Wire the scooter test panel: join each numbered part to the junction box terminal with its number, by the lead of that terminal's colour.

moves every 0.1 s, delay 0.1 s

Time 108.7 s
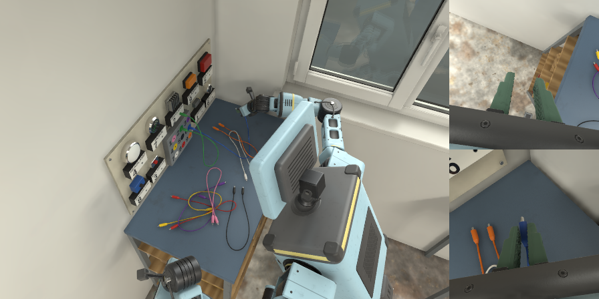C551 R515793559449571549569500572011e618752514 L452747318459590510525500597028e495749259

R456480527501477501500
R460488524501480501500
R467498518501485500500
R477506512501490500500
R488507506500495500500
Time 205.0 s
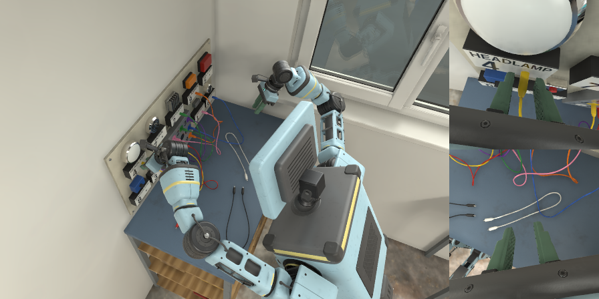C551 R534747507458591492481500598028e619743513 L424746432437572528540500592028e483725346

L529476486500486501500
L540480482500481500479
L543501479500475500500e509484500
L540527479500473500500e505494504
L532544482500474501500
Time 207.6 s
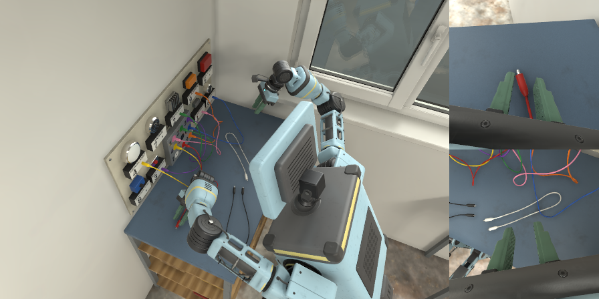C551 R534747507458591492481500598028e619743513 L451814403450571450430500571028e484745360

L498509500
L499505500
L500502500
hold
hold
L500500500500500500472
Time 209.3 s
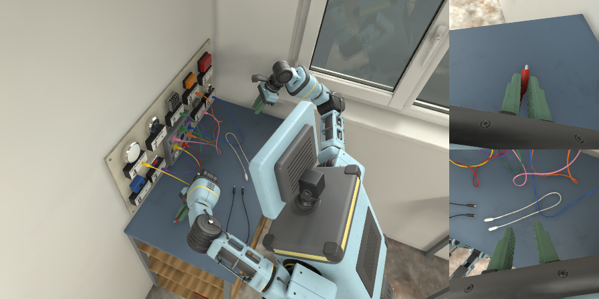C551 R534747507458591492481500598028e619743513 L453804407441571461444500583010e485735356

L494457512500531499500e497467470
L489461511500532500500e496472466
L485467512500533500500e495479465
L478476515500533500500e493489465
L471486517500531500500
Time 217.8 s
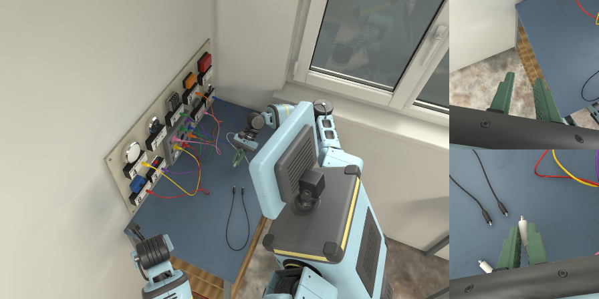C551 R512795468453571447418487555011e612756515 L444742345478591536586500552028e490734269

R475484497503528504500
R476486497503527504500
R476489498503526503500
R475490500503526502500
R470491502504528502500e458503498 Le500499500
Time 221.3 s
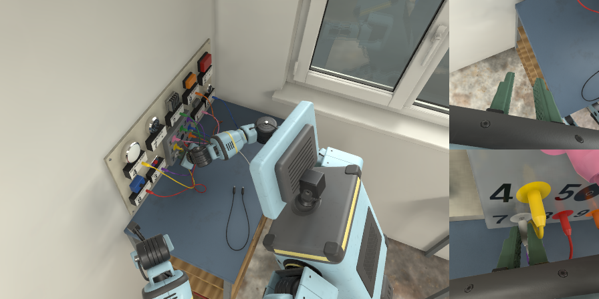C551 R448800483448567553539463584011e545759487 L444742345478591536586500552028e490734269

R490500505501500501500
hold
hold
R497500502
R501500500
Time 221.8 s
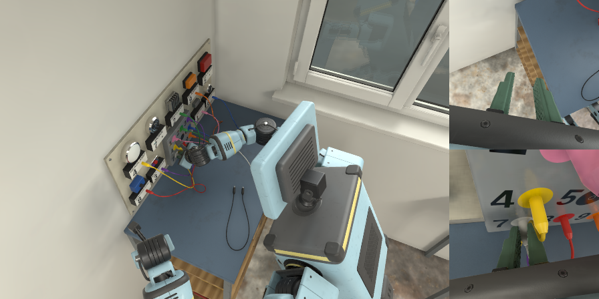C551 R447800483449567554539462584011e545759486 L444742345478591536586500552028e490734269

R502500500
hold
hold
hold
R501500499500500499513
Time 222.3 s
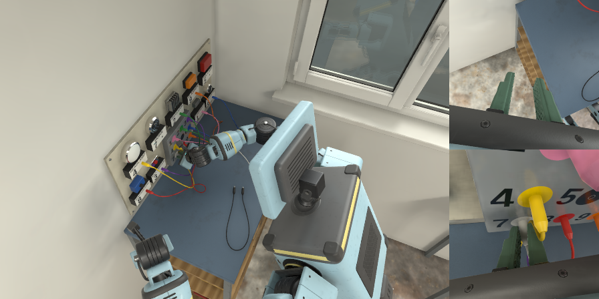C551 R447801483447566554539462584011e545759487 L443743345478591536586500552028e490734269

hold
hold
hold
R501498501499500500504
R508490497499497501500
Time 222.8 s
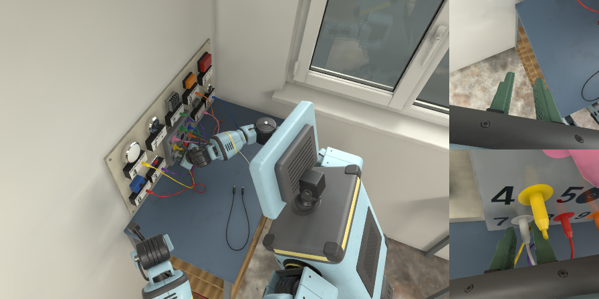C551 R448801483448566554538462584028e545759487 L444743345478591536586500552028e490734269

R517481493499492501500
R528470488498487501500e529483527
R538463484497483501500e538480531
R547464483497477501500e550486535
R552471485496472500500e563491537
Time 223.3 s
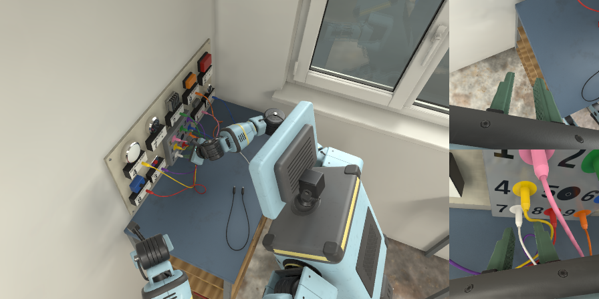C551 R461786477436567538520466592028e563752502 L444742345478591536586500552028e490734269

R553483489494468499500e568499532
R552491492494466499500e572502526
R547501495494467499500
R544506497495468498500
R540511498495469497500
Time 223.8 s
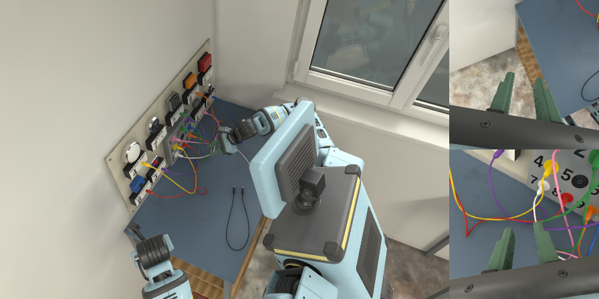C551 R489780472428569490464475590028e598753514 L444742345478591536586500552028e490734269

R537512500495470497500
R537516502496469497500
R538519502496468496500
R539520502496467495500
R540521502497466495500
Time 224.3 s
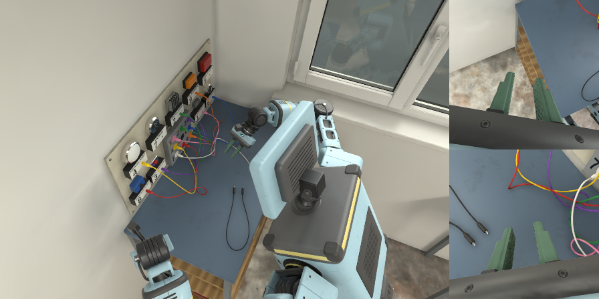C551 R510788473451570449419485557028e613758515 L444743345478591536586500552028e490734269

R540523501498466494500
R540524500498465494500
R538525499499466494500
R534526498500469494500
R528526496501475495500
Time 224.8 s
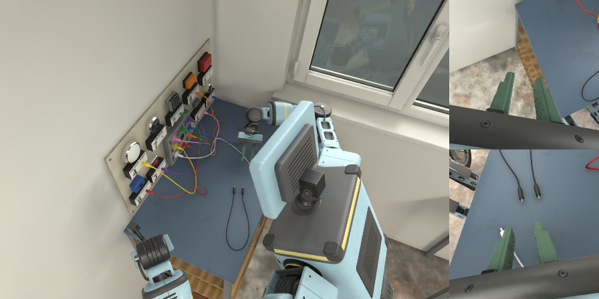C551 R531800473498570429400495498028e609763514 L444743345478591536586500552028e490734269

R517524493501483496500
R508518492501490498500
R503509496501496499500
hold
R500500500
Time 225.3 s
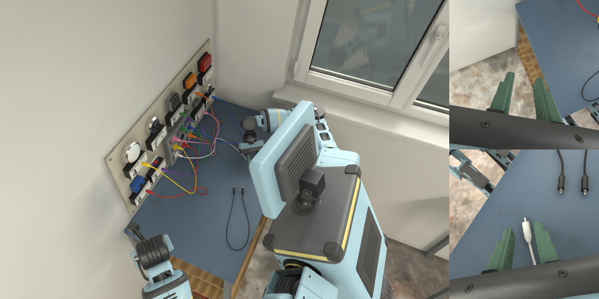C551 R538809470517571431403500475028e605765514 L444743345478591536586500552028e490734269

hold
hold
R500507496
R500515492
R501517493
R501514497
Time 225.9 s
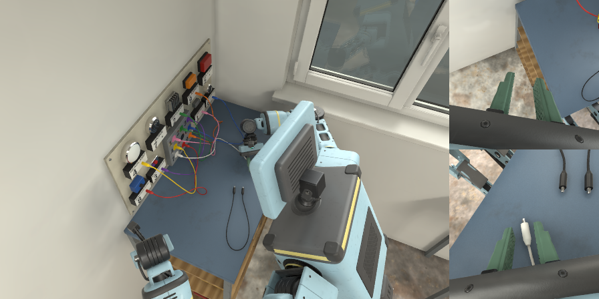C551 R538814468517571431403500476028e605767514 L444743345478591536586500552028e490734269

R500509499
R500506500
hold
hold
R500500500500500500472
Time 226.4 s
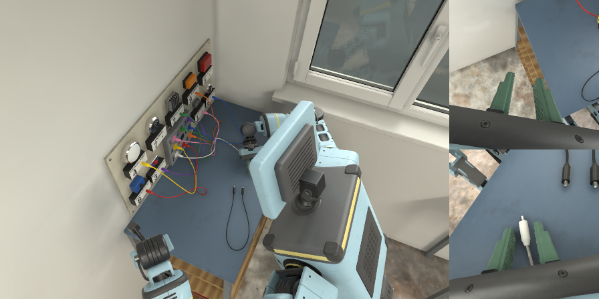C551 R538817468517571431403500476028e605768514 L444743345478591536586500552028e490734269

hold
hold
hold
hold
hold
R497488505500503500500
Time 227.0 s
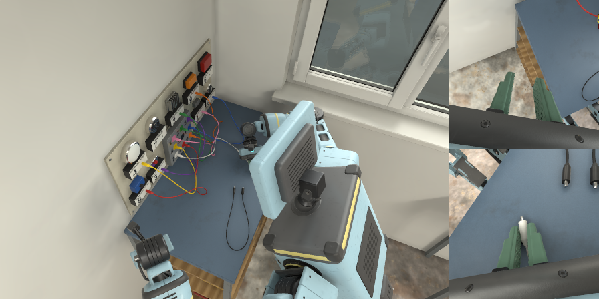C551 R538817468517571431403500476011e605768514 L444743345478591536586500552028e490734269

R493476510500509500500
R482466509500517500500
R470460505499525500500e506485502
R461458501499530500500
R457459498500532500500
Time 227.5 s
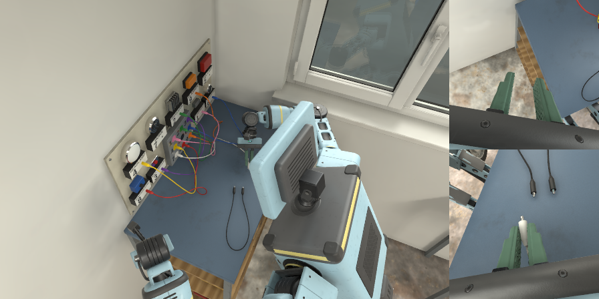C551 R526799471492571430401500511011e607762515 L444743345478591536586500552028e490734269

R456461495500532501500
R455463494499532501500
R455465494499532500500
R454464493499533500500
R455465492500532501500e476479497
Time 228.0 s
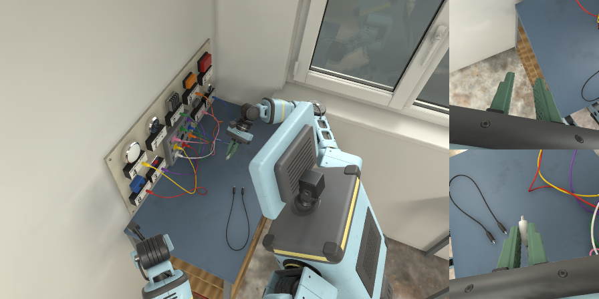C551 R501779468454571447425500566011e600756514 L444743345478591536586500552028e490734270

R456466492500532501500
R455467492499532500500
R454468492499532500500
R453468493500532500500
R454469493500533500500e451466475
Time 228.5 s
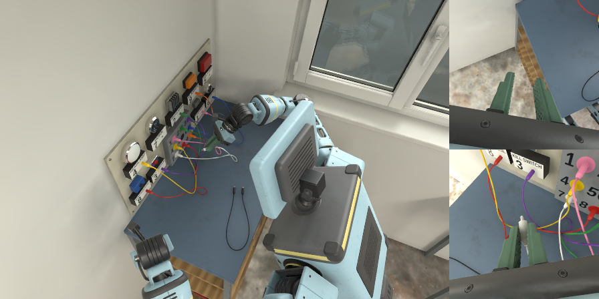C551 R477761464432571481474500597011e580743509 L444743345478591536586500552028e490733269

R453470493500533500500e449463467
R453471494500532500500
R455475497500530500500
R459482499500527500500
R468494503500520500500
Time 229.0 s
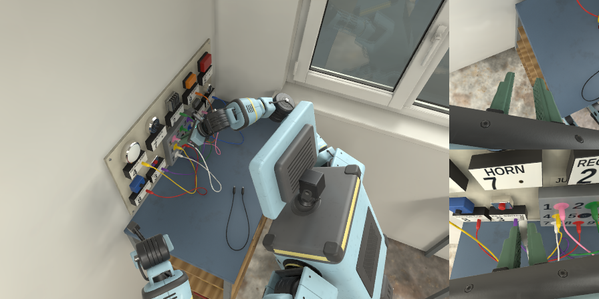C551 R452747461432571521530501596011e554727488 L444743345478591536586500552028e490734269

R478503505500513500500
R489505505
hold
R500501501
hold
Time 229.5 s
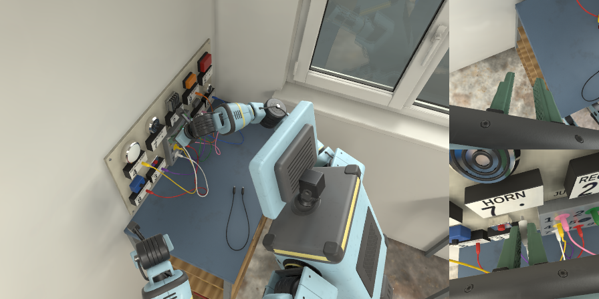C551 R446747462435570528540501592011e548727482 L444742345478591536586500552028e490734269

hold
R500500500
hold
hold
hold
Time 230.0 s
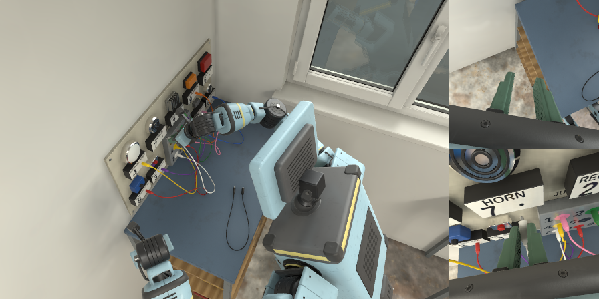C551 R446747462435570528540501592011e548727482 L444743345478591536586500552028e490734269

hold
hold
hold
hold
hold
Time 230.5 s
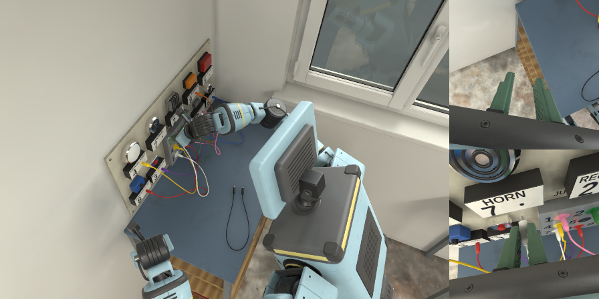C551 R446747462435570528540501592011e548727482 L444743345478591536586500552028e490734269

R497502503500500498500
R494504505499500497500
R492503506499501497500
R492502505
R493501504
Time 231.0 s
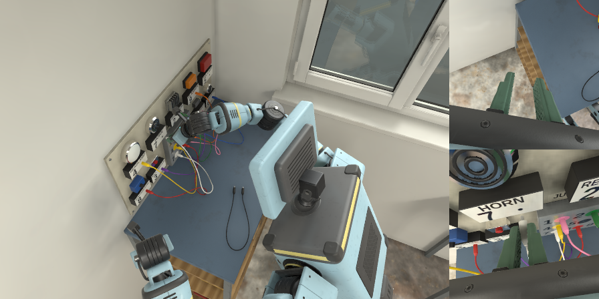C551 R443749464438573528541500591011e545728479 L444743345478591536586500552028e490734269

R493500504
R493500504
R492500503
R490501505
R488501506
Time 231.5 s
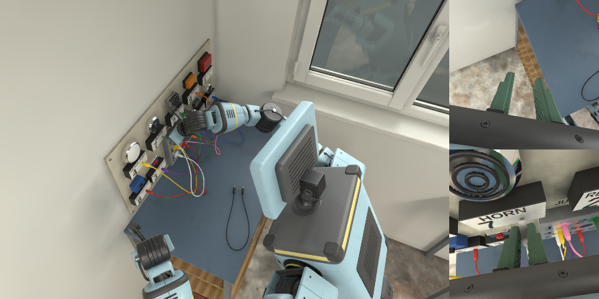C551 R440748466438574528541500591011e543728476 L444742345478591536586500552028e490734269

R489501506
hold
hold
hold
R497502503e504496503
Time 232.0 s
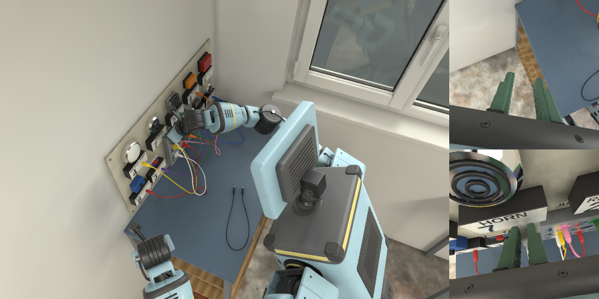C551 R439748466439574527541500591011e542728475 L444742345478591536586500552028e490734269

R501502501e506496506
R502501500
hold
R501501500
hold
hold
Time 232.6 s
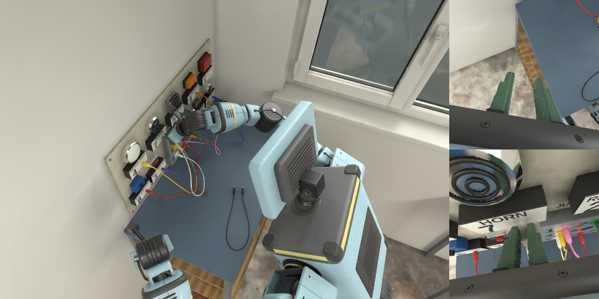C551 R439748466437573528541500591011e544727477 L444743345478591536586500552028e490734269

hold
R500500500500500500500
hold
hold
hold
R501500500500500500513
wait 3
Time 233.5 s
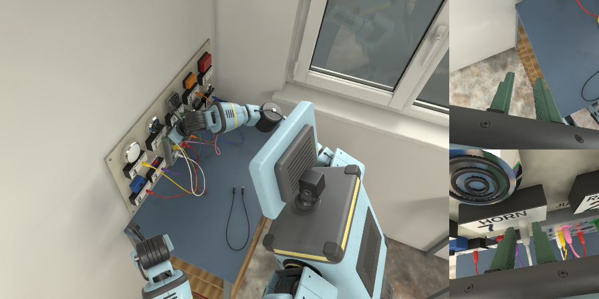C551 R439748466437573528541500591024e544727477 L444743345478591536586500552028e490734269

R500499500500500500504
R506493497500503500500
R515485493500506500500
R529479487500512500500
R541479482500517500500
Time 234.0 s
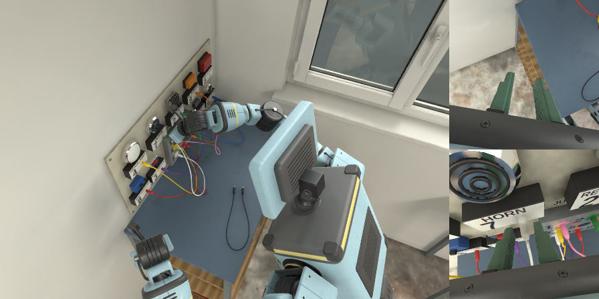C551 R444744464439573532547500588028e546723477 L444743345478591536586500552028e490734269

R548495479500520500500e511481500
R551514479500523500500e509487501
R550529482500523500500e503496501
R546538484500521500500e498504501
R543544484500520499500e494508499
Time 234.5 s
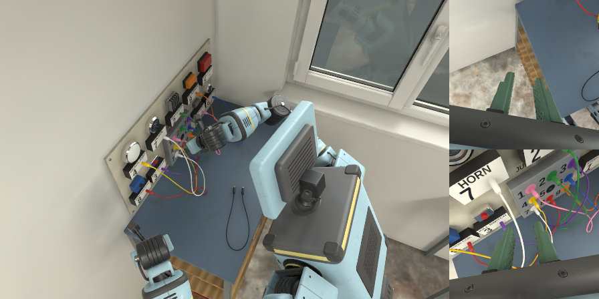C551 R470748454455572553576500564028e549718478 L444743345478591536586500552028e490734269

R541547484500519499500e492507495
R539548485500519499500e493500491
R538549487500518500500e493495486
R537548487500518500500e492495484
R537550488499518499500e488502483
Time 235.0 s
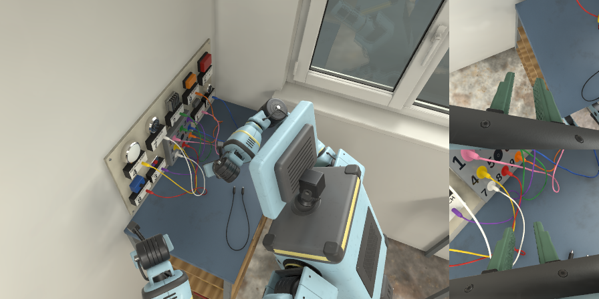C551 R491773446475571566594500535028e545719472 L444743345478591536586500552028e490734269

R535549488499518499500e486506483
R535550490500518500500e485509483
R532547493500517500500e485516487
R528544495500516500500e486518490
R519536500500512500500e490510490
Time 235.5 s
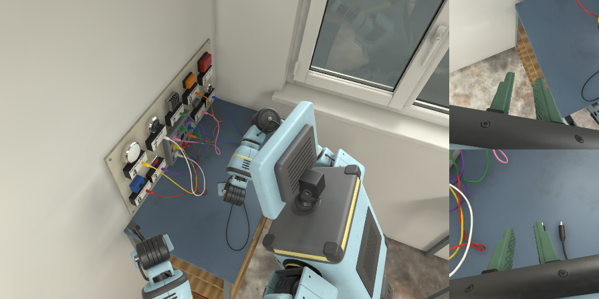C551 R510799441498571571600500503028e537725464 L444743345478591536586500552028e490734269

R509526505499508500500e495505494
R503515505499505500500
hold
hold
hold
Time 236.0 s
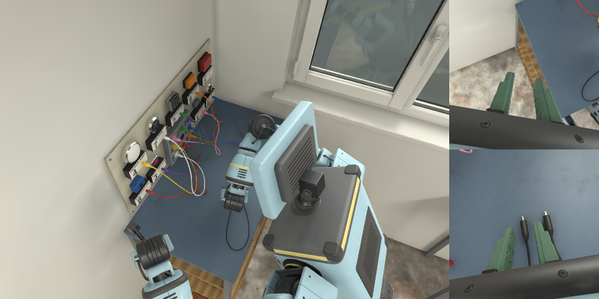C551 R514809443506571571600500491028e536727463 L444743345478591536586500552028e490734269

hold
hold
hold
R500499500
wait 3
R499508507501501500500
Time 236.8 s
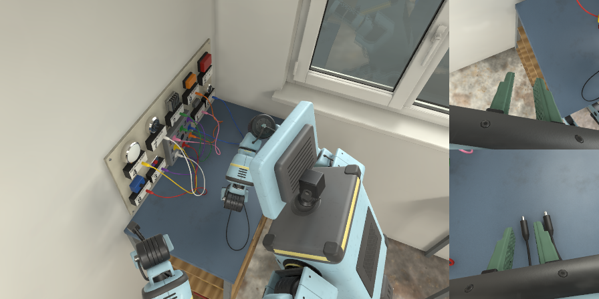C551 R514808442506571570600500492028e536727463 L444743345478591536586500552028e490734269

R499516513502501499500
R499518511
R500516505
R500511502
R500506500
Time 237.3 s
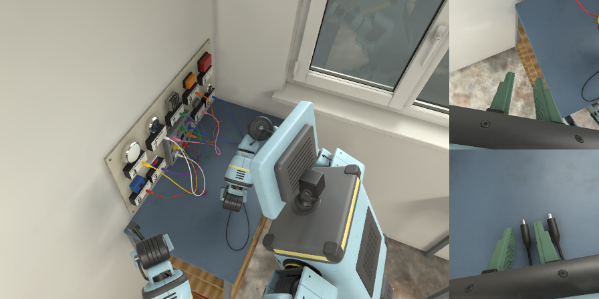C551 R514816447507569572600499491028e535732464 L444743345478591536586500552028e490734269

hold
hold
R500500500500500501472
hold
R500500500500500500500
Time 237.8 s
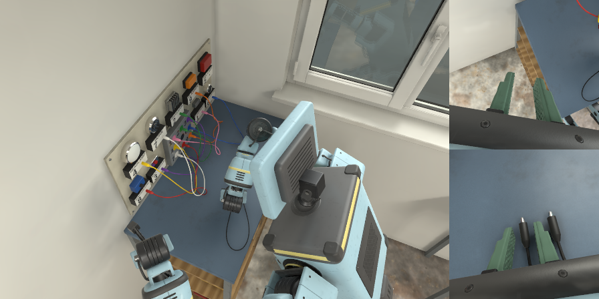C551 R514817446507569572600500491017e534732464 L444743345478591536586500552028e490734269

hold
hold
hold
R499489495500496500500
R497475492500492500500
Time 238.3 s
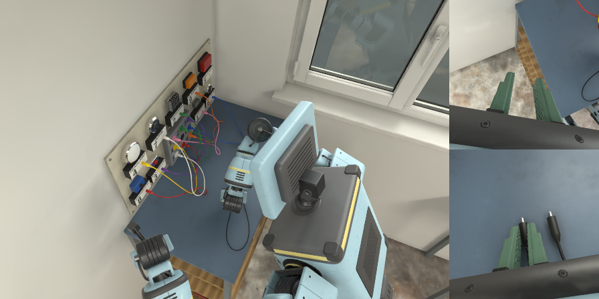C551 R513814445504569572600500495011e535731464 L443743345478591536586500552028e490734269

R492461500500486500500e515469504
R486453513500480500500
R482451525500478500500
R480453533500477500500e540481543
R479456539500477500500e544495550
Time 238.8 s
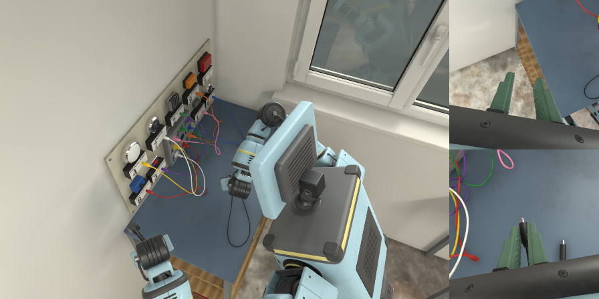C551 R506792454480570569596500528011e549716475 L444742345478591536586500552028e490734269

R478459542500478500500e546505551
R475464543501477500500e544517549
R470470543501476500500e540526544
R464480543501476500500e533525533
R458490542500476500500e525521523
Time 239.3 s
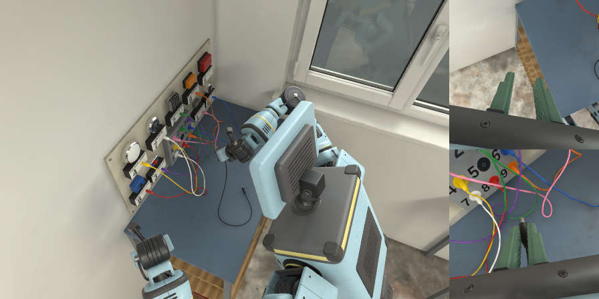C551 R490774477454571553575500566011e572725499 L444743345478591536586500552028e490734269

R454502537500477500500e512519514
R452513532501478500500e501519508
R454522525501481500500e491520503
R459524518500485500500e488517500
R468521512500489500500e488513498
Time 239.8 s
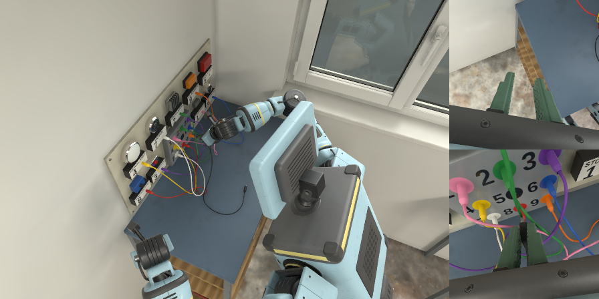C551 R467781493438571534547499588011e572734503 L444743345478591536586500552028e490734269

R478515507500492500500e488510497
R488509503e493506498
Re498501499
hold
hold
R500501500
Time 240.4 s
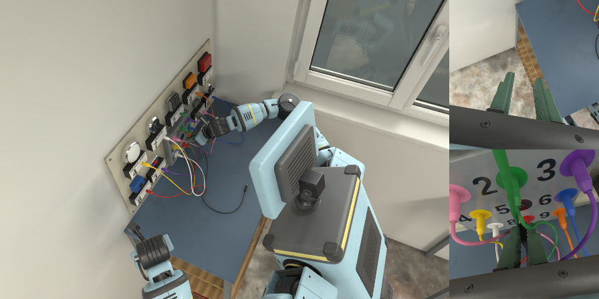C551 R461785495436571529541500591011e569737503 L444743345478591536586500552028e490734269

hold
R500502500
hold
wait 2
R496502502500499501500
R493504505
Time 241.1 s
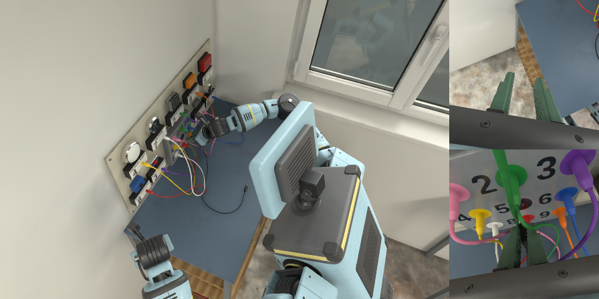C551 R460786495435571529541500591011e569738503 L444743345478591536586500552028e490734269

R492503506
R491501505
R491501504
R492501503
R492501503
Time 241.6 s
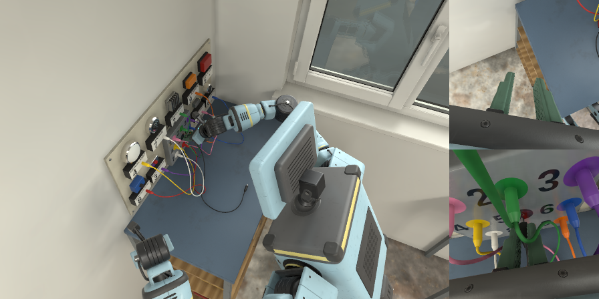C551 R456786498435570529540500592011e566739501 L444743345478591536586500552028e490734269

R492500504
R491500505
R489501505
R490501504
hold
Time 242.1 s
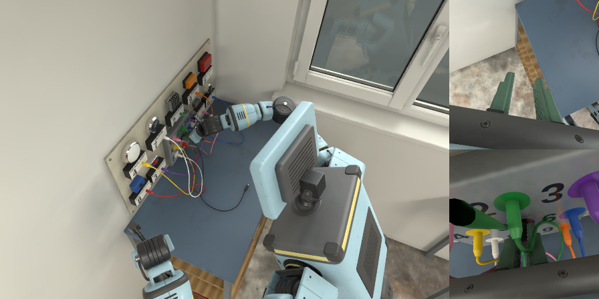C551 R453786499436571528540500592011e563740500 L444742345478591536586500552028e490734269

hold
hold
hold
R498501501
R501501500
R502501499
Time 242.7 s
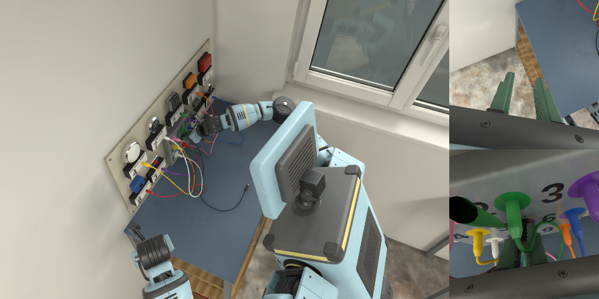C551 R453786499435570529540500592011e564740501 L443743345478591536586500552028e490734269

Re502497500
hold
hold
R500500500500500500500
hold
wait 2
